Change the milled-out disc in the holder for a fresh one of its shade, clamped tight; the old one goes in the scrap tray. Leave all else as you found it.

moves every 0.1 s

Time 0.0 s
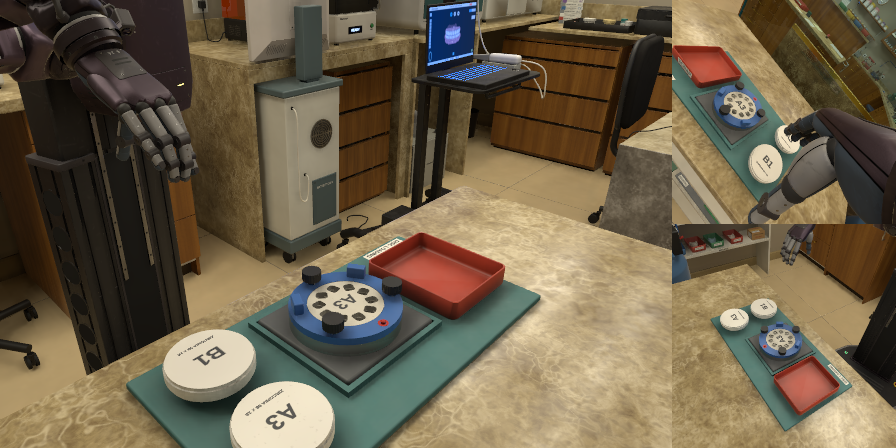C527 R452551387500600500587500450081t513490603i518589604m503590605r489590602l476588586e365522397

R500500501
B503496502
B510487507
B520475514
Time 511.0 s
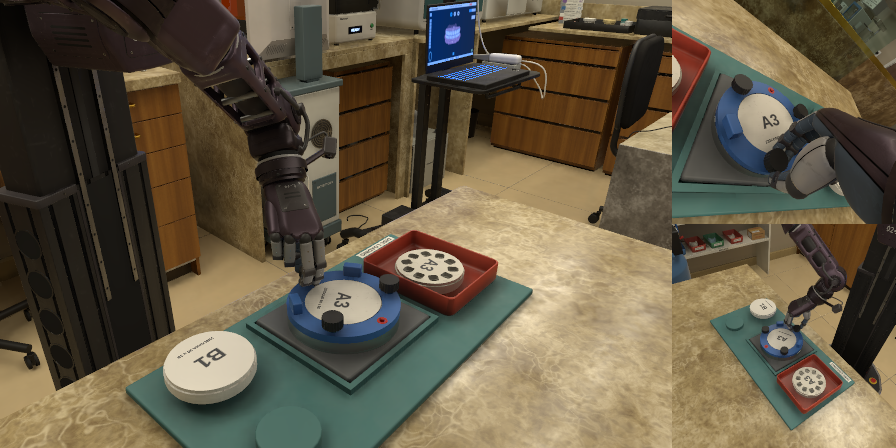C527 R491592395499600502525502403018t510524604i520555606m506553606r492535548l482534544e458504372

R503499501499553500500t508510498i498491498m500498499
R502499501499550500500t507517495i498490497m499493497
R502498501500532499500t508520494i499489497m499492497r499501499l500501499
R502498500t507520493m500494497
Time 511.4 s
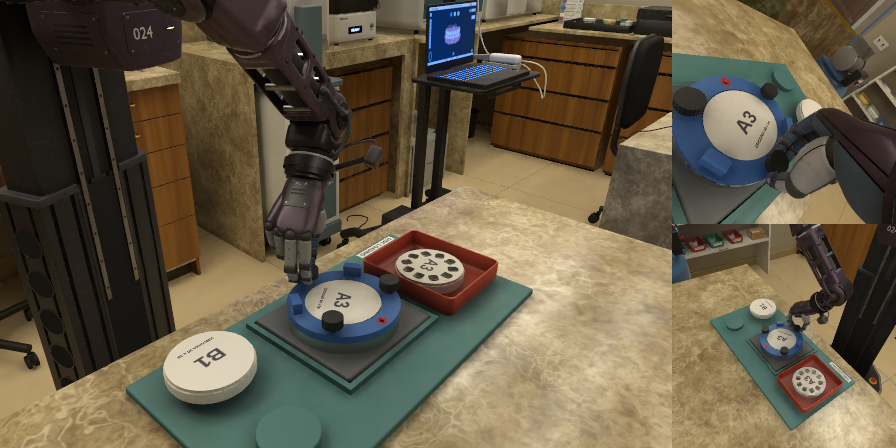C527 R491592396500600502470502405017t511524604i519554606m505552605r491536548l482535544e467501382

Rt507519494
Rt507517495i499490497m500495498
Rt507516495i499491497m500496499r500500499e509487512
Re509487512
Re509487512
Rt503508498i499495499m500498499e509487512
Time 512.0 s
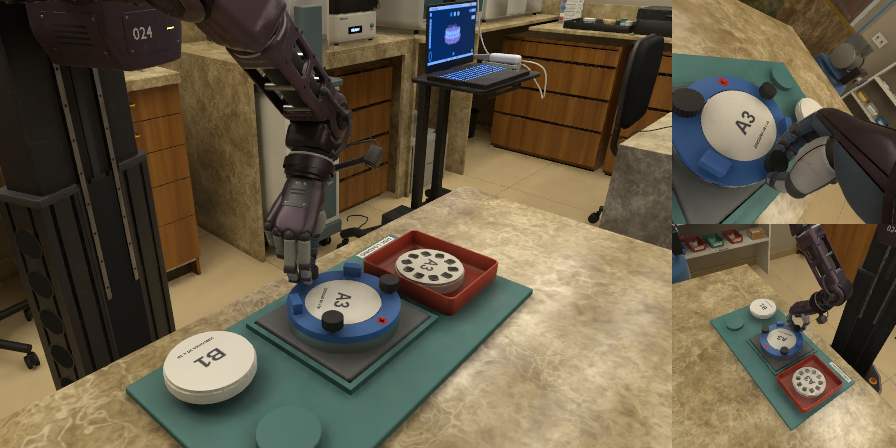C527 R491592395500600502469502405017t512523604i520554606m506551605r491536547l482535543e467502382

Rt499500500i500500501m500500499
Rt500498500i500502500m500503500
Rt501496500i500504500m500504500
R502499500t502493500i500508499m500510500r500500501l500500501
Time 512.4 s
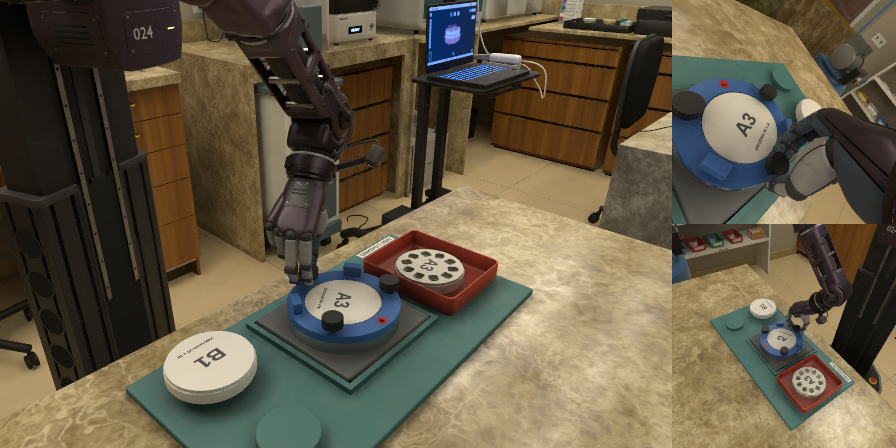C527 R492592395500600502469502405024t511519605i520557606m506555605r491536547l482535543e469498385

Ri500507500r500499503l501498503
Rt501497500i500504500m500505500r500497504l501498504
Rt501501500r500499505l500499502
R499499501500489500500t500502500l500500501
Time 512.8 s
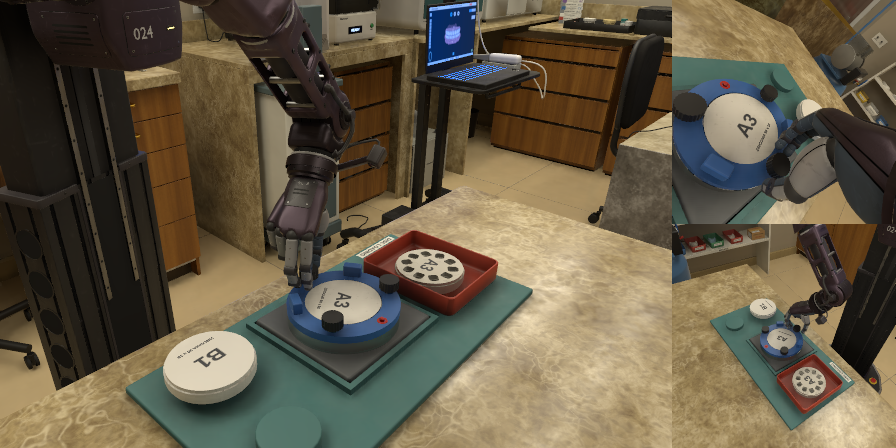C527 R492592395500600502471502404034t513516605i520562606m506562605r491534552l482533546e469498385

R500500501500469500500r500500503l500500501
R499500501499453500500
R499499502500448500500r500500502l500500501e482499478
R499499502500448500500l500500501e470509465
